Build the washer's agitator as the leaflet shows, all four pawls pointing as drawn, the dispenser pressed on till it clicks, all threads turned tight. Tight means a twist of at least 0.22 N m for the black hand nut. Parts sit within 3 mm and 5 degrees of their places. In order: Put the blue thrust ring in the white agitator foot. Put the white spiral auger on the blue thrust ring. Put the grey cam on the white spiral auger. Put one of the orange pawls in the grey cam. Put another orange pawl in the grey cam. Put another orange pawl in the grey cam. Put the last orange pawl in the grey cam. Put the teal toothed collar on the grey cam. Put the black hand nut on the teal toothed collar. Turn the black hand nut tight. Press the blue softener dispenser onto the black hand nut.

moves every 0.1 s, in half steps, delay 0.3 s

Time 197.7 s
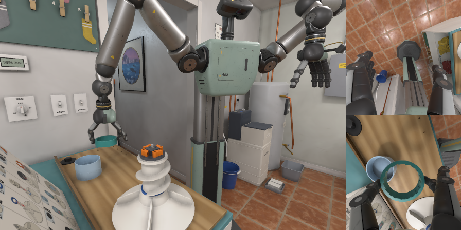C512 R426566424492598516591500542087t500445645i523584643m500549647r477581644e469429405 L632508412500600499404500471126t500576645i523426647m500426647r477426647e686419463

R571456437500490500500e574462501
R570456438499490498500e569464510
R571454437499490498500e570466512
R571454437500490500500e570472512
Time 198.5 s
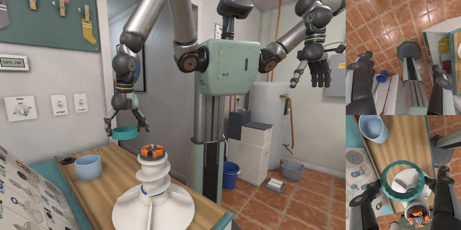C512 R456547395490598514583500555087t500445645i523584643m500549647r477581644e502411404 L632508413500600499404500471126t500576645i523426647m500426647r477426647e686419463

R575490436500494500500e598534474
R568498441499492498500e589542474
R547510461499494498500e561544474
R524520479499496498500
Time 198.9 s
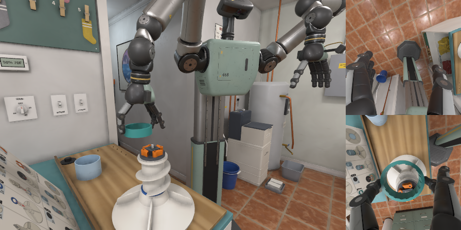C512 R472541380489598514578501562087t500445645i523584643m500549647r477581644e523412403 L632508413500600499404500471126t500576645i523426647m500426647r477426647e686419463

R508514494
R500504500
hold
hold
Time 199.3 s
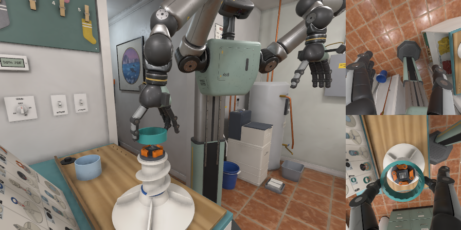C512 R483543370488598513576500565087t500445645i523584643m500549647r477581644e537420398 L632508412500600499404499471126t500576645i523426647m500426647r477426647e686419463

hold
hold
hold
hold
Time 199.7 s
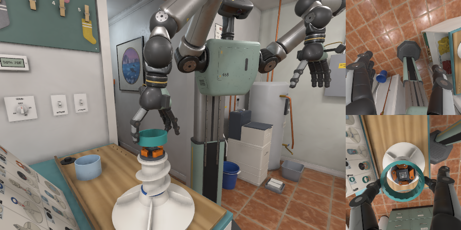C512 R483543370489599513576500565087t500445645i523584643m500549647r477581644e536420397 L632508413500600499404500471126t500576645i523426647m500426647r477426647e686419463

hold
hold
hold
R497498503
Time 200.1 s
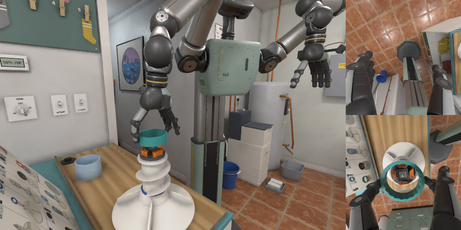C512 R483543370489599513576500565087t500445645i523584643m500549647r477581644e536420397 L632508413500600499404500471126t500576645i523426647m500426647r477426647e686419463

hold
hold
hold
R498512505
R499528507e508530477
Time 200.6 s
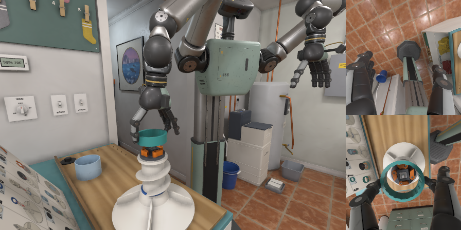C512 R483543370489599513576500565087t500445645i523584643m500549647r477581644e536420397 L632508413500600499404499471126t500576645i523426647m500426647r477426647e686419463

R498538505e515542470
R499536503e508538473
R501528502
R499522503
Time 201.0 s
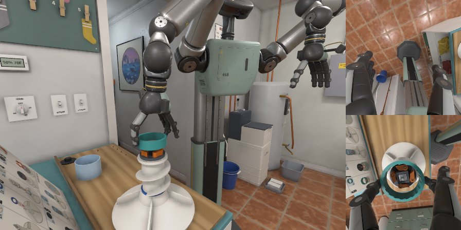C512 R483548371489599513576500565087t500445645i523584643m500549647r477581644e537423395 L632508413500600499404499471126t500576645i523426647m500426647r477426647e686419463

R500516504
R500512504e506520489
R499508503e510518492
hold
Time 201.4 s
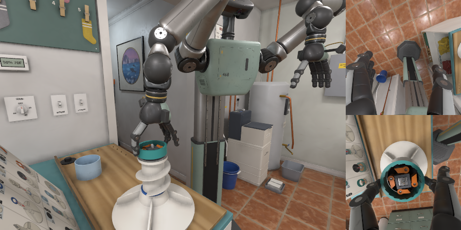C512 R482554370489598513576500565087t500445645i523584643m500549647r477581644e538429391 L632508412500600499404500471126t500576645i523426647m500426647r477426647e686419463

hold
hold
hold
Rt500510501i500502499m500486500
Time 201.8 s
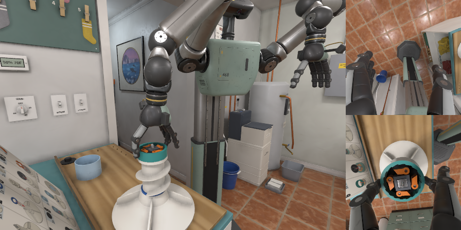C512 R483555370489599513576500565087t500445645i523584643m500549647r477581644e539431389 L632508413500600499404499471126t500576645i523426647m500426647r477426647e686419463

Rt500499500i500501500m500499500
Rm500501500
hold
Rt500499500i500499500m500501500
Ri500501500r500501499
Rt500494501i500503498m500506500r500505497
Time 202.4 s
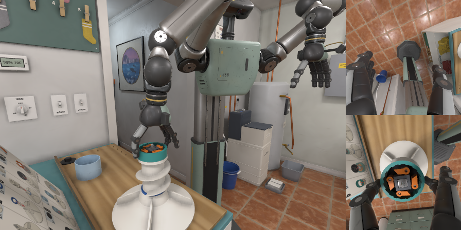C512 R482555370489599513576500565090t500443645i523584643m500551646r477581644e539431389 L632508413500600499404499471126t500576645i523426647m500426647r477426647e686419463

Rt500490500i500511493m500511500r500513492
Rt500491500i500512492r500513491
Ri500510493r500513491
Rt500498500i500506495r500510493
Rt500501500i500505496r500507495
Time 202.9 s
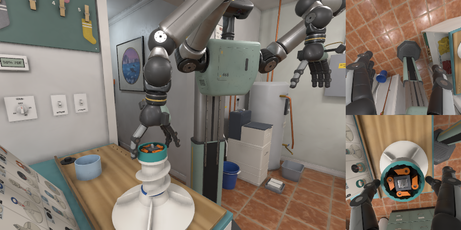C512 R482555371489599513576500565106t500436645i523591639m500560647r477589639e539431389 L632508413500600499404500471126t500576645i523426647m500426647r477426647e686419463

Rt500502500r500503497
Rt500503500i500504497
R501494502i500504496
R501486502i500503497
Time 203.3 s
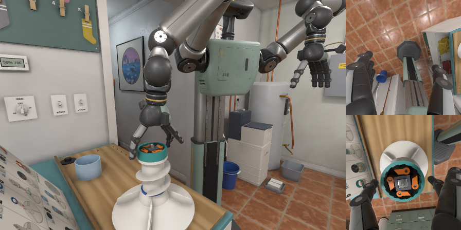C512 R482555371489599513576500565112t500433645i523598633m500563647r477601631e539431389 L632508413500600499404499471126t500576645i523426647m500426647r477426647e686419463

R499470503i500504497
R500452504i500503498
R486450513500504500500t500502499m500496500
R460460528498512501500t500506499i500501499m500493500
